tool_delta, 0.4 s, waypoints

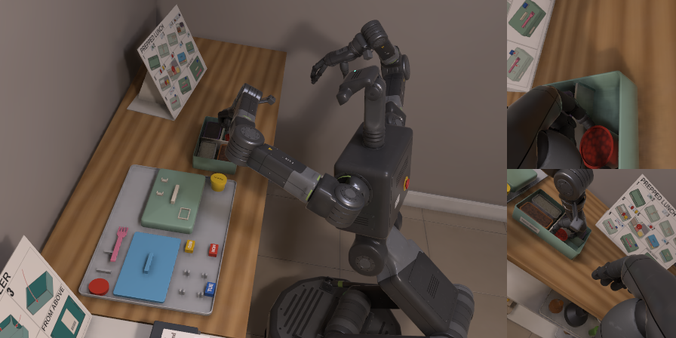R 397 1039 1812, 0 100 0, -99 0 11, 96, tips 15 -12 123, 21 106 124, 4 106 125, -13 107 122, -28 104 102. L 80 1275 1771, -2 98 -20, 46 -16 -87, 30, tips 15 -16 124, 15 -77 125, 6 -45 63, -10 -42 56, -22 -42 51. Base. Camera 1321, 8 62 78, 99 -12 0

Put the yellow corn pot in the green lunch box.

R500500500500500500500t500500500 L498503480499499501501t500500500i500500500m500501501r500501501l501501501 B500500500
